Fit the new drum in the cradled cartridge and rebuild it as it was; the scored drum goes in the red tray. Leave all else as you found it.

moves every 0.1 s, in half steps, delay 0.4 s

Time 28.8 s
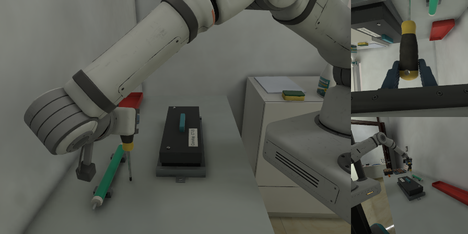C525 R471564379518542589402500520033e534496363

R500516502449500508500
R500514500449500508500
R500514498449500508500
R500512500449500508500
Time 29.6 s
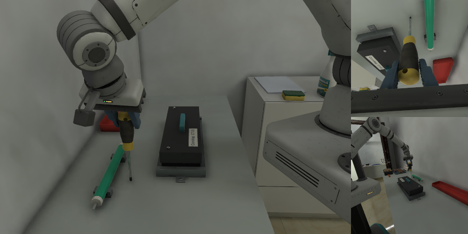C525 R470568379508588548402499520035e544476377

R500512500460500506500
R500512502472502504500
R502510502486500501500
R502510500
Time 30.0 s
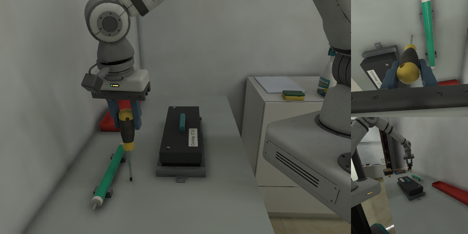C525 R470569379503598518402499519035e550468387

hold
hold
R502490500499500496490
R502464500
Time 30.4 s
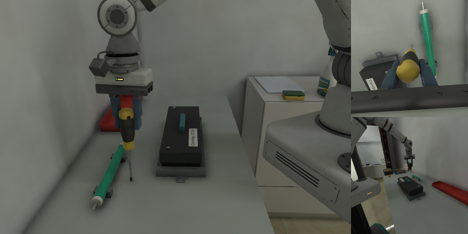C525 R470569379498600497402499520034e552465392

R500420500
R500392500
R500402500
R500436500
R500470500
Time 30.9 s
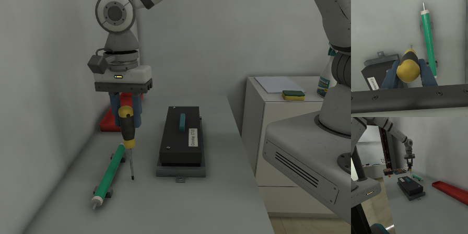C525 R470568379500600497402500519034e553465393

hold
R500498500
hold
R502500502498502500500
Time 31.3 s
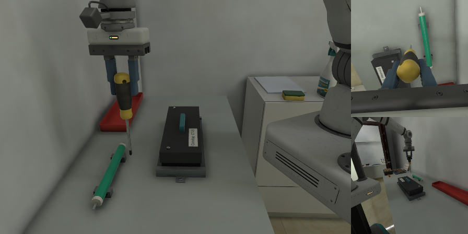C525 R471548379500600497402500520033e559460394

R514498507498516500500
R528496517500534500500
R553492530500562500500
R574490542498588498500
